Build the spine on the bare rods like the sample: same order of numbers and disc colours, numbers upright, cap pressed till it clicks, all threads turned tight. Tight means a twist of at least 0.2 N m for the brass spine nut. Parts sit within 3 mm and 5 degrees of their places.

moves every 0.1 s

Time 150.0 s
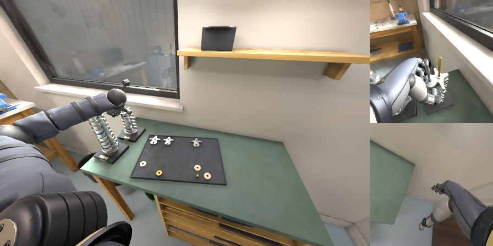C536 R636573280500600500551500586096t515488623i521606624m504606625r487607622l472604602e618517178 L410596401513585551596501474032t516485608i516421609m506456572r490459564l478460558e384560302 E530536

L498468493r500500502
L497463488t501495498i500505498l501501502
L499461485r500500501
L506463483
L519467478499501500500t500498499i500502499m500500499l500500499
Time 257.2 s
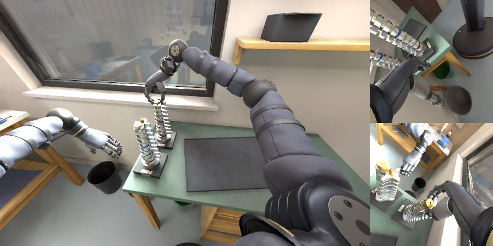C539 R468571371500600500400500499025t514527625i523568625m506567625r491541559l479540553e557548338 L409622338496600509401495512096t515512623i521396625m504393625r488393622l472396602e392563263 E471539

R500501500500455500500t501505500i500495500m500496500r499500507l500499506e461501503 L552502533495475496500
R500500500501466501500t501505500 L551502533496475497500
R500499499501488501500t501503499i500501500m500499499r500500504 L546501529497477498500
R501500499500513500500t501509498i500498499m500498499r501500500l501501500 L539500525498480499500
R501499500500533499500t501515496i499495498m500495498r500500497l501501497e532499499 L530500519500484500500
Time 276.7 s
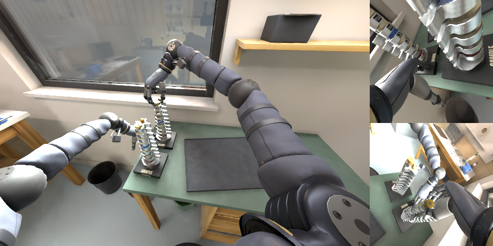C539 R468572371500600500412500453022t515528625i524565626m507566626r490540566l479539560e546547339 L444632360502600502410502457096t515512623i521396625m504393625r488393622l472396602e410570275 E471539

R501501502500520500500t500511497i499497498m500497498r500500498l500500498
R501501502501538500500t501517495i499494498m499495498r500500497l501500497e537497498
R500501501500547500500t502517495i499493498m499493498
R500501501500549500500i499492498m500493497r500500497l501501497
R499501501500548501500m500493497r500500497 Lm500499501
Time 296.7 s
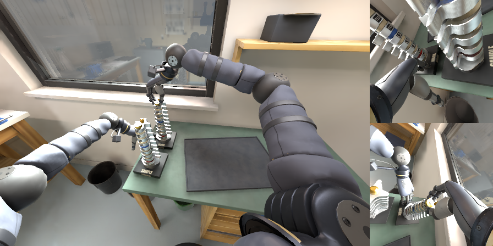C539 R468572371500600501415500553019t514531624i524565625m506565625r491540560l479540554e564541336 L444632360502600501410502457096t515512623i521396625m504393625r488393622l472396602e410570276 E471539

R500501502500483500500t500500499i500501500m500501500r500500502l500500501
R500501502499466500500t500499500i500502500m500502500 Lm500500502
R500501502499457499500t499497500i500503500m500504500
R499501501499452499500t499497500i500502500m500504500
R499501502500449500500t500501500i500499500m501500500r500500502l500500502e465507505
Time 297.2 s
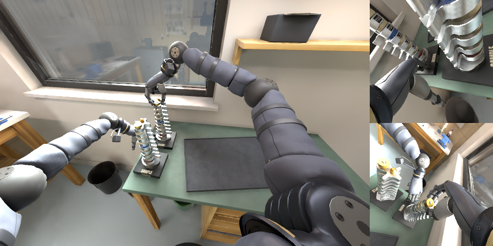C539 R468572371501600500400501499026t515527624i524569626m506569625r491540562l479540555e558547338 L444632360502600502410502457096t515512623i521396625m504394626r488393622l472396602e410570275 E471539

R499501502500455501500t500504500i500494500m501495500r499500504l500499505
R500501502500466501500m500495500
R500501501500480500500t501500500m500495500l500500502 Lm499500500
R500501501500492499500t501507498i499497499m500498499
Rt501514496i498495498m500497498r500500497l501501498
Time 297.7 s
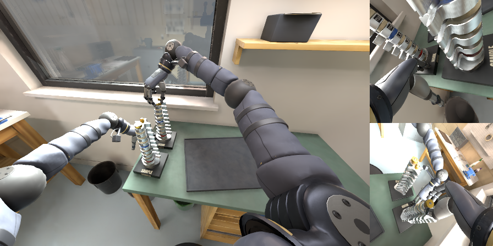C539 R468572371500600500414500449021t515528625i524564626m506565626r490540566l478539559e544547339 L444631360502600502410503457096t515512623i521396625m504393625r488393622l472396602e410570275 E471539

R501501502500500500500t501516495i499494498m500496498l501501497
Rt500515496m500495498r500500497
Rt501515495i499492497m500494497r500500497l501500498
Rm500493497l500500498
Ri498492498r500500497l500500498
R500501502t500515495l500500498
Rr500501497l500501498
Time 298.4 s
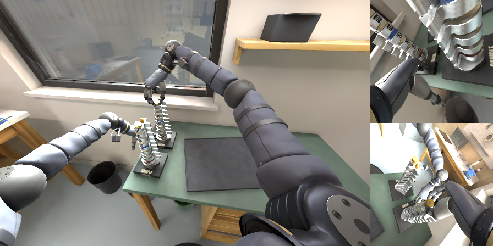C539 R468572371500600500414500448019t515531624i524565625m506565625r490540560l478540554e543547339 L444631360502600502410502457096t515512623i521396625m504394625r488393622l472396602e410570275 E471539

hold
Rr500501498l500501498
hold
R499501502500503500500
R499501502500515500500r500501499l500501499
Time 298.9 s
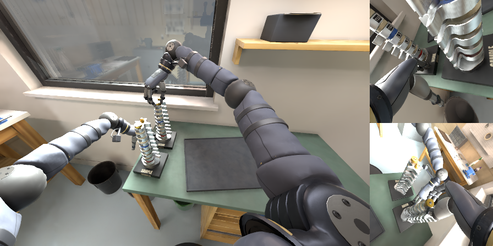C539 R468572371500600500412500452019t515531624i524564625m507565624r490541557l478541552e544547339 L444631360502600502410502457096t515512623i521396625m504394625r488393622l472396602e410570275 E471539

R500501502500528500500e532498499
R500501502501540500500
R500501502500548500500r500502499
R500501502500550500500 Lm500500501
R499501503500549500500
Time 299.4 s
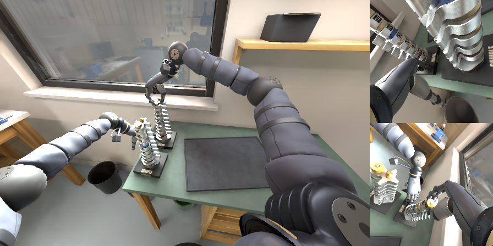C539 R468572371501600500404501529019t510531623i524564625m507566625r490543555l478542551e561545337 L444631360502600502410502457096t515512623i521396625m504393625r488393622l472396602e410570276 E471539

R499501504501540501500t506515496e510484495
R500501503501528501500t506513497i499494498m499494498e503487497
R500501502500505500500t502505499i500498499m500499500
R500501502500481500500t500499500i500501500m500502500
R500501502500464500500t500498500i499502500m501504500
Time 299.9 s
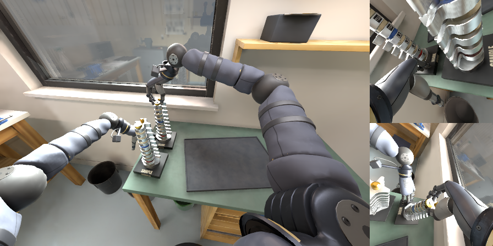C539 R468572371500600501408500539021t511529624i525566626m507566624r490544555l478542551e564542336 L444632360502600502410502457096t515512623i521396625m504393625r488393622l472396602e410570276 E471539

R500501502499456499500t500497500i499503500m500505500
R499501502499452499500
R499501502500450500500t505501501i500497500m499500501r500498505l501498504e464506505
R499501502500456501500t505504501i500495500m500497501r500497511l501497509
R500500501500467501500i500495500m500496501
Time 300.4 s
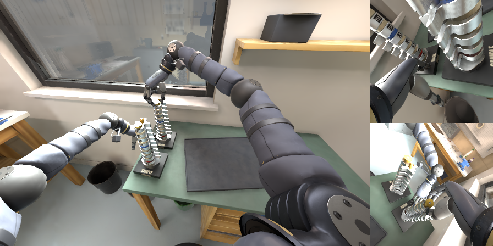C539 R468572372500600500409500458023t514528625i524566626m506568625r490541563l479539557e549547339 L444632360502600502410502457096t515512623i521396625m504394625r488393622l472396602e410570275 E471539

R500501501500481500500t501500500i500499500m500495500
Rt500503499i499497499m500499500
Rt500509498i499494499m500498499r500500499l500500499
Rt501514496i499492498m500497498r500500497l501500497
R501501502500500500500t501516495i499491497m500494497
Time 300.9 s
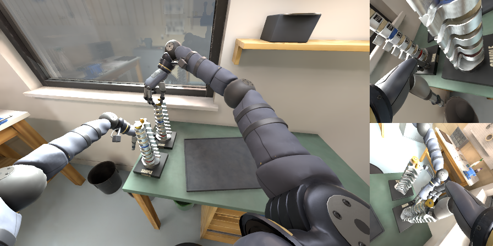C539 R468572372500600500414500448020t515530624i524565626m506565625r490540564l479539558e543547339 L444632360502600502410502457096t515512623i521396625m504394625r488393622l472396602e410570275 E471539

Rt501514496r500500497l501501497
R500501502500503501500t502518495i498489497m499493498r500500497
R500501502499511503500t502524491i498485495m499490496r500500497l500500498
R501501503498518504500r500500497l500500498
R501501503498521503500t503523492i497486496m500491497r500500497l500500498e527501499
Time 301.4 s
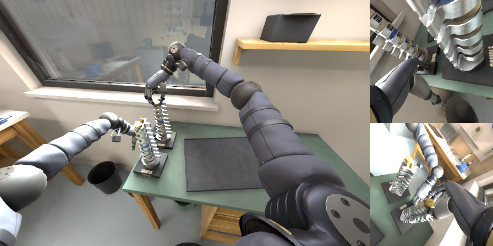C539 R468572372496600499407496465017t512532624i526565626m506564624r490540560l479540554e549549339 L444632360502600502410502457096t515512623i521396625m504394625r488393622l472396602e410570275 E471539

R500500503499522501500t505519494i496487496m500492497l500501498
R499500503500522501500r500501498l500501498
R499501502500519501500t507518495
R500501502500511500500t507517495i497487496m500495498r499501498l500501499
Ri497488496l500501499
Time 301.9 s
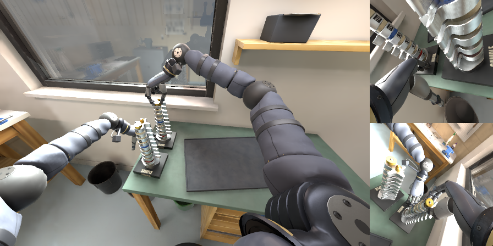C539 R468572372495600500400495494018t511531624i525565626m506564624r490541557l478541552e559548338 L444632360502600502410502457096t515512623i521396625m504394625r488393622l472396602e410570276 E471539

Rt509517495r499501499
Rt509516495m500496499r500502499
Rt506511497i498493498m500497499r500501500
Rt500503500i500498500m500499500r500499500
Rt499499500i500501500m500501500
Rt499498500i500501500m500503500
R500501501t500497500i500503500m500504500
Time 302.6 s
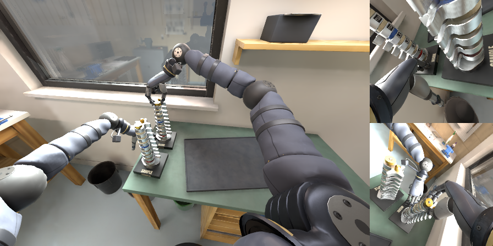C539 R468572372495600500400495494022t511529624i525567626m506565625r490541556l478542551e559548338 L444632360502600502410502457096t515512623i521396625m504393625r488393622l472396602e410570275 E471539

Rt500494500i500504500m500505500r500500501l500499501
Rt502495500i499503499m500502500r500498503l500498504
Rt503497500i499501499m500501500r500499506l500499503
Rt503499500m500501501l501499505
Rr500500503l501499504
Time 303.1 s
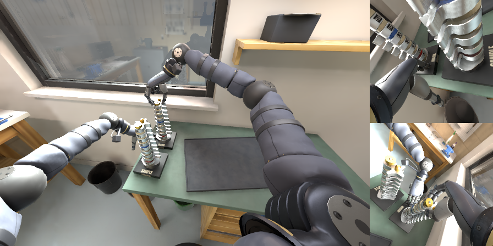C539 R468572372495600500400495494031t513524624i524571625m506569625r490540561l478540554e559548338 L444632360502600502410502457096t515512623i521396625m504394625r488393622l472396602e410570275 E471539

Rt501500500r500500502l501499504
R500501500r500500502l500500502
R500501499r500500502l500500502
Rr500500502 Lm499501501
Ri500499500
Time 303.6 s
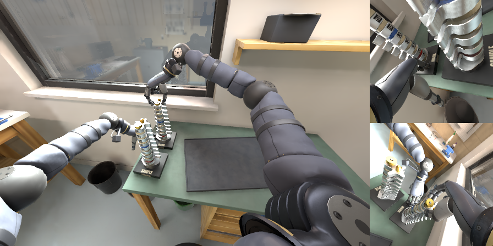C539 R468572372495600500400495494031t514524624i524570625m506570626r490540565l478539559e559548338 L444632360502600502410502457096t515512623i521396625m504394625r488393622l472396602e410570275 E471539

hold
Rt501505500i500495500m500494500
hold
R500501501500499500500t500505500i500495500m500494500
Rt500504500i499500500m500499500
R500501501500504500500t500502500i500499500m500498499
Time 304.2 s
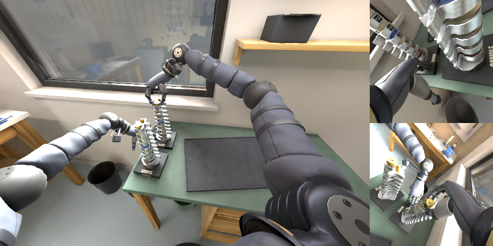C539 R468572372495600500400495493022t515528625i524566626m506565626r490540566l478539560e559548338 L444632360502600502410502457096t515512623i521396625m504394625r488393622l472396602e410570275 E471539

R501501502500516500500t501513496i499493498m500492497r500500499l501500498
R501501502500527500500t503524491i498487496m499487494r500500497l501500497
R501501502500532500500t504526490i498486496m499485494e517487494
R500501502500529501500t504516495i498490497m500492497r500500497l501500497
R500500502500517501500t506517494i498489496m500492497r500500497
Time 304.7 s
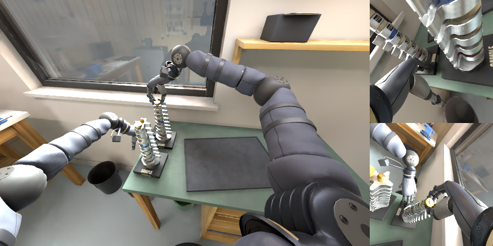C539 R468572372495600502407495537017t511532623i524565625m506562625r490540562l479539557e566543336 L444631360502600502410502457096t515512623i521396625m504394625r488393622l472396602e410570276 E471539

Rt508519493i498488496m500491496l500500498
Rt509521492r500500497l500500498 Lm500500501
Rt510520493l500500498
Ri497488496m499492497r500501497l500501498
Ri497487496l500501498
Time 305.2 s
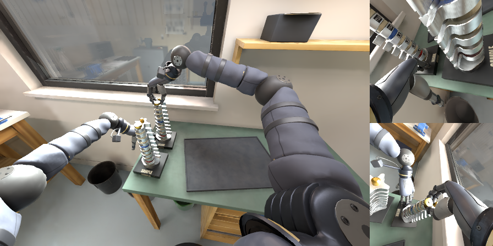C539 R469572372495600503409494541015t513532623i525566625m506560624r490540558l479540553e566543336 L444631360502600502410502457096t515512623i521396625m504394625r488393622l472396602e410570275 E471539

Rm500495499
hold
Rt508519494m500496499r500501499l500501499
R499500499t508518494 Lm499500500
Rt508515495i498488497m499498499r500502499l500501499 Lm499499500
Rt507513496i498490497
Rt503506499i499495499m500499500r499500500
Rt500499500i500500499m501500500r500499500
Rt500499500i500502500m501501500l500500501
Rt501498500i500503500m500503500
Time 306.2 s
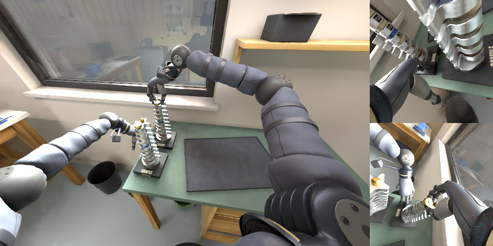C539 R469572372495600503409494541019t512530624i524567625m506561624r490542556l478541551e567543336 L444632359502600502410502457096t515512623i521396625m504394625r488393622l472396602e410570275 E471539

Rt501497500i500504500m500504500
Rt501495500m500508500r500499504l501498502
Rt501496500i499500500m500508500r500499503l500499503
Rt501497500r500499507l500500504
R500501501m500501501l500499503 Lm500500502
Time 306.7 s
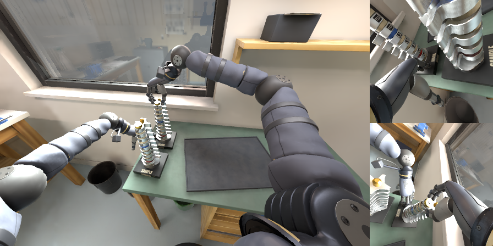C539 R469572372495600503409494541030t514525624i524570625m506570625r491540560l478540555e567543336 L444632360502600502410502457096t515512623i521396625m504393625r488393622l472396602e410570275 E471539

R499501500t501499501r500499503l500500502
R499501499500491499500r500500502l500500502
R499501500500479499500l501500502 Lm499500501
R500501502499470500500r500501502l501499503
R500501503499464500500t500503500i500499500m500498500
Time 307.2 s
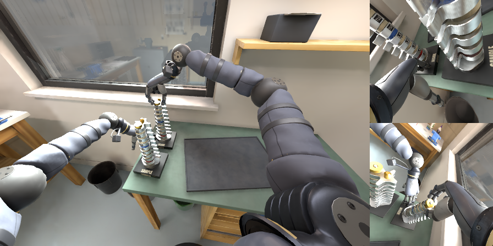C539 R468572371496600501401495515031t515524625i523570625m506570625r491540565l479539559e563546337 L444631360502600502410502457096t515512623i521396625m504394626r488393622l472396602e410570275 E471539

R500501503500467500500t500506500i500495500m500495500
R499501502500475500500t500506500m500495500 Lm499500500
R500501501500485500500t500506500i500495500m500495500e487499502
Rt500502500m500498500
R501501502500505500500t501513496i499494498m500495497r499500499l500500499
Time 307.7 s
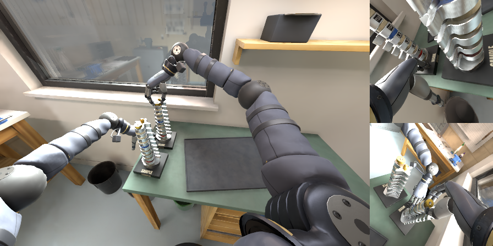C539 R468572371495600499403495476021t515529625i524565626m506565626r491540566l479539560e555548339 L444632360502600502410502457096t515512623i521396625m504394625r488393622l472396602e410570275 E471539

R500501502500515500500t502523491i499490496m500490495r499500497l501500497
R500501502500521500500i499490496m500489495r500500497
R500500503500522500500t503523492i498489497m499489496r500500497l501500497 Lm500500501
R500500503500522500500t505524491i498488497m499487495r500500497
R500500504500522501500t507525491r500500497l500500498e513491496
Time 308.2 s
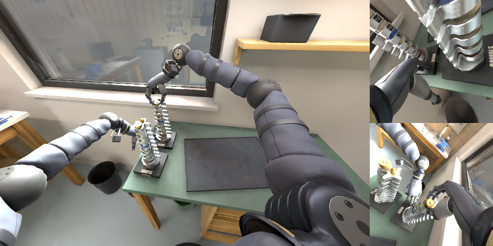C539 R468572371496600500400496507018t512531624i524564625m506565625r490540562l479539556e562547337 L444632360502600502410502457096t515512623i521396625m504393625r488393622l472396602e410570276 E471539

R501500504500516501500t508524492i497489497r500500497l500500498
R500500503500507500500t508519494i497491497m499491497l500501498
R500500502t508514496i498492497m500495498r500501497l500501498
Ri498491497l500501498
Rt507513496i498492497m500496498
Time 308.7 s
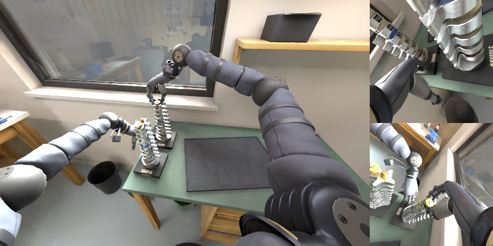C539 R468572372495600501403495525017t513531624i525565625m506562625r490541558l479540553e565544336 L444631360502600502410502457096t515512623i521396625m504394625r488393622l472396602e410570275 E471539

Rt503506498i499496499m500498499r500500501
Rt499500500i500500501m499500500r500499501l500500501
Rt499499500i500501500m500501500
Rt500498500i500503500m500503500
R500501501t500497500i500504500m500504500
Rt501494500i500504500m500505500r500500502l501499502
Rt502495500i499501499r500500504l501498503
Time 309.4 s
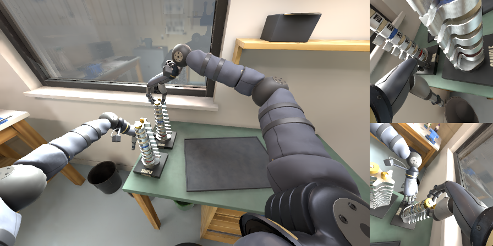C539 R468572372495600501403495525027t512526624i525570626m506567625r490540559l478540553e565544336 L444631360502600502410502457096t515512623i521396625m504394625r488393622l472396602e410570275 E471539

Rm500503500r500499503l501498503
Rt502499500r500500502l500499503
Rr500500502
R500501500r500500502
R499501499r500500502l500500501
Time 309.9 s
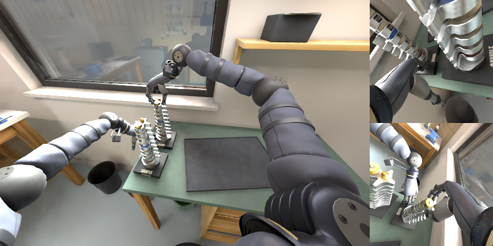C539 R468572372495600501403495525031t515523624i524570625m506570625r491539564l479538558e565544336 L444631360502600502410502457096t515512623i521396625m504394625r488393622l472396602e410570275 E471539

R499501499500495500500l500500501
R500501500500488500500r500500502
R500501502500482500500r500501501l501501501
R500501502500479500500t500501500r500501501
R499501502500481500500t500509500i500492500m500491500
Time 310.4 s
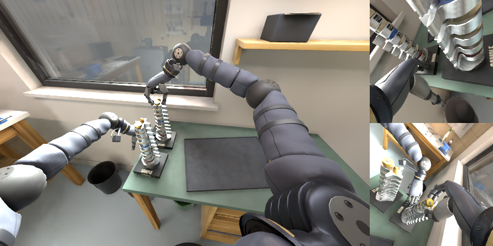C539 R468572371495600500400495497030t515524624i524569625m506570625r491540566l479539559e561547338 L444631360502600502410502457096t515512623i521396625m504394625r488393622l472396602e410570275 E471539

R500501502500485500500t501504499i500499500m500499500
R500501501500491500500t501500500m500500501 Lm499500501
Rt500498500i500501500m500496500
R500500501499506500500t500497500i500501500m500495500
R500500502499515500500t500498501i500501501m500495500e512493497 Lm499500500
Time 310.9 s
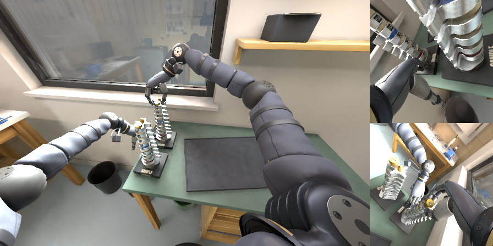C539 R468572371495600500400495493025t515525624i524568625m506564626r491540566l479539559e559548338 L444631360502600502410502457096t515512623i521396625m504393625r488393622l472396602e410570275 E471539

R500501502500514500500t501510498i499496499m500496498r499500499
Rt502523493i499489497m500491495r499500497l500500498
Rt503531488i498485495m499486493
Rt502523492i499490497m499488495r500500497l501500497
Rt502518494i499491498m500490496r500500497 Lm499500501
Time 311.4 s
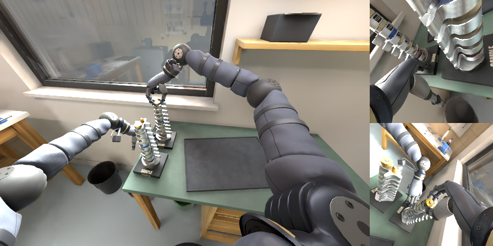C539 R468572372495600500400495502018t515531623i524566625m505562624r490540562l479539556e561546337 L444632359502600501410502457096t515512623i521396625m504394625r488393622l472396602e410570275 E471539

R500500501500504500500t502518494l501500498
R500500501500510500500t502519493i498490497r500500497l500500498
R500500501500509500500t502521493i498489497m500490496l500500498 Lm499500502
Rr500501497l500500498
Rt504523492m500488495l500501498
Rt505526490i498487496m500487494r500501498
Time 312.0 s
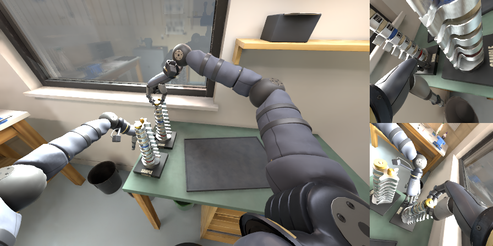C539 R468572372495600501401495512018t514531623i524565625m506562625r490541558l479540552e563546337 L444631360502600502410502457096t515512623i521396625m504394626r488393622l472396602e410570275 E471539

Rt505528489i498486495m499486494r500501498l500501499
R500500501500504500500t505527489l500501499
R500500501500510500500r500501499
R500500501500509500500m500488494r500502499l500501499
Lm500499500
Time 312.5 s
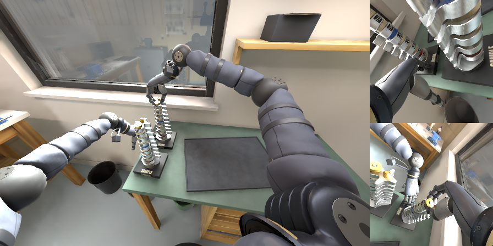C539 R468572372495600501402495521016t513531623i524565625m505562625r490542556l478541551e565545337 L444631360502600502410502457096t515512623i521396625m504394626r488393622l472396602e410570275 E471539

Rt507526490m500488495
R500500502500501500500
Rt508525490i497488496m500489495
Rt508524491
R500501502500505500500
R500501502500510500500
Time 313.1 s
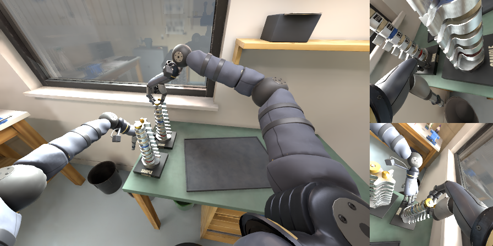C539 R468572372495600502403495525017t514531623i523565625m505561624r490543556l478542551e565545336 L444632360502600502410502457096t515512623i521396625m504393625r488393622l472396602e410570275 E471539

R500500501500509500500
hold
Lm499500501
hold
Rt509524491i498487496m500490496
R500501501499505500500
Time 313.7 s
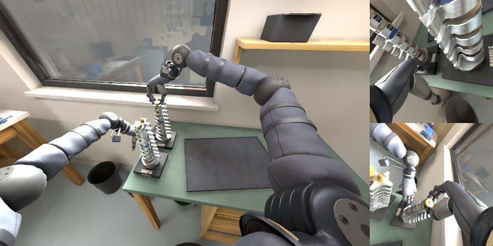C539 R468572372495600502405495532017t513531623i523565625m506561624r490543556l478542551e566544336 L444632360502600502410502457096t515512623i521396625m504393625r488393622l472396602e410570275 E471539

R500501501499511500500
R500500501500510500500
Rt510524491m500490496
Rt510523491m500491496
Rm500494497
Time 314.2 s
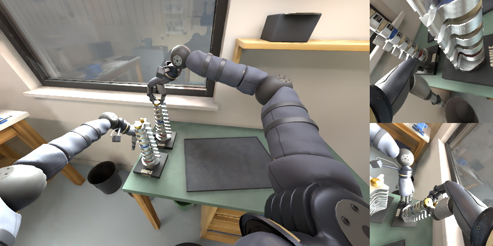C539 R469572372495600502410495542016t514532623i523566625m506559624r490543556l478542551e566543335 L444631359502600502410502457096t515512623i521396625m504394625r488393622l472396602e410570275 E471539

Rt509522492
R499500499500504500500
R499500499500510500500
R499500499500509500500e499493499
hold
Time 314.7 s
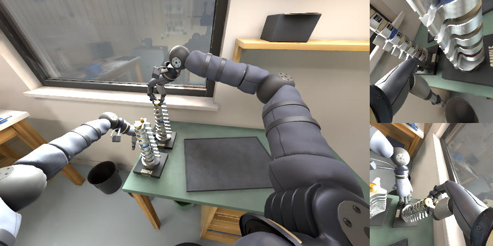C539 R469572372496600503414495551016t514531623i523566625m506560624r490543556l478542551e567541335 L444632360502600502410502457096t515512623i521396625m504394625r488393622l472396602e410570275 E471539

Lm499499501
hold
Rt508520493i498487496m499494498
Rt504510497i499494498m500497499
Rt500499500i500501500m501500500
R499501501t500498500i500502500m500502500
Rt500498500i500503500m500503500
Rt500497500i500504500m500504500
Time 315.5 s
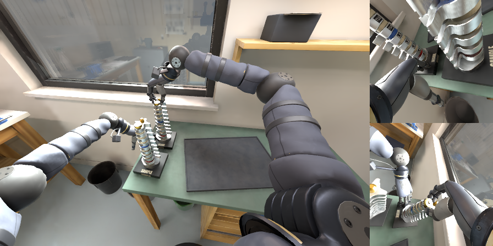C539 R469572372495600503414494551023t514528624i523569625m506563625r490543556l478542551e567541335 L444631360502600502410502457096t515512623i521396625m504394626r488393622l472396602e410570275 E471539

Ri500502500m500504500
Rt501498500i500499500
Rt501498500m500504500r500499502l500499501
R500501500t500498500i500499500r500498506l501498505 Lm499499500
R499501499i500501500r500498504l501499504
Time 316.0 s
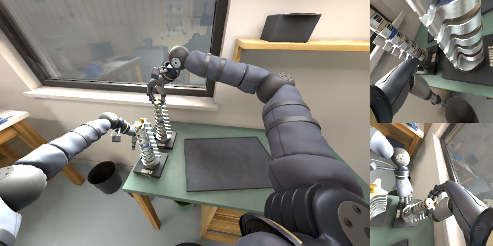C539 R468572371496600503414494551029t515525624i523569625m506569625r490541560l478540554e567541335 L444632360502600502410502457096t515512623i521396625m504393625r488393622l472396602e410570275 E471539

R499501500499492500500r500497504l501498504
R499501501499480499500r500498504l500499504
R500501502500470499500t500499501l500499504 Lm500500501
R500501502500464500500
R500501502500468501500r500501501
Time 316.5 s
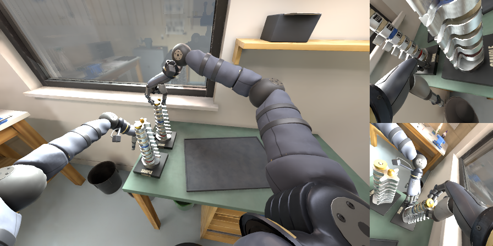C539 R468572371496600501401496513031t515523624i523570625m506569625r490539564l478539559e563546337 L444632360502600502410502457096t515512623i521396625m504393625r488393622l472396602e410570275 E471539

R500501502500475501500t500502500m500499501r500501502e486503503
R500500502500485500500t500506500i500491501m500491501
Ri500490500m500490500
R500501501t500505500i500494500m500494500
Rt501503499i500497499m500498499
Rt502515496i499493498m500493497r500500498l500501499
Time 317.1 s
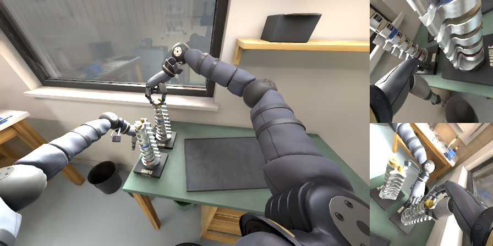C539 R468572371495600500401495489021t515527625i524564626m506563626r490540566l478539559e559546338 L444632360502600502410502457096t515512623i521396625m504393625r488393622l472396602e410570275 E471539

Rt503524492i498488496m499488494r500500497l501500497
Rt503527490i498485495m499486493l501501497
Ri498484494m499485493r500500497 Lm499500501
Rt503526490r500500497l501500498
Ri497485495l500500498
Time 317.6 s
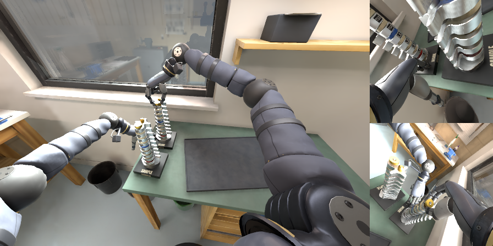C539 R468572371495600500401495489017t515530624i525563625m506563625r491540561l479540555e559547338 L444632360502600502410502457096t515512623i521396625m504393625r488393622l472396602e410570275 E471539

Ri497486495m500486494r500500497l500500498
Rt503525491l500500498
R501501501500504500500t503524491r499501497l500501498
R501501502500510500500t502523492i497486496m499487495l500501498
R501501502500513500500t503522492i497487496
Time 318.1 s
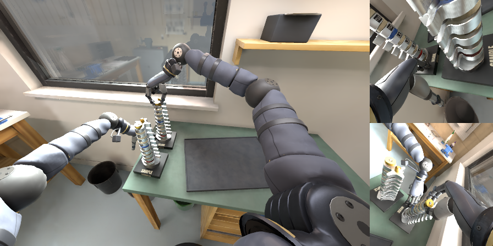C539 R468572371495600500400495498018t514530624i524563626m507563626r490541557l479541552e560546338 L444632360502600502410502457096t515512623i521396625m504393625r488393622l472396602e410570276 E471539

R501501502500514500500t503521493m499487495r500501499l500501499
R501501503500514500500t505520494i498488496m499487495l500501499
R501501504500513500500t506518494i498490496m499488495r500501499 Lm499501501
R501501504500509500500t507518495i498490497r500501499
Rt508519494i498491497r500501499
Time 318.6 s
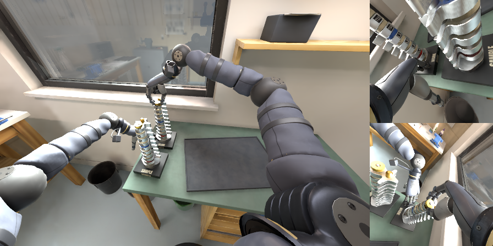C539 R468572371495600501402495518018t511529624i524562626m506563626r490542556l478542551e564545337 L444632360502600502410502457096t515512623i521396625m503393625r488393622l472396602e410570276 E471539

Rt509520494i498490497m499487495r500501499 Lm500501500
hold
Rt510521494
R501501503500503500500i497489496m500489495 Lm500501501
R501501502500508500500t509520494i497488496
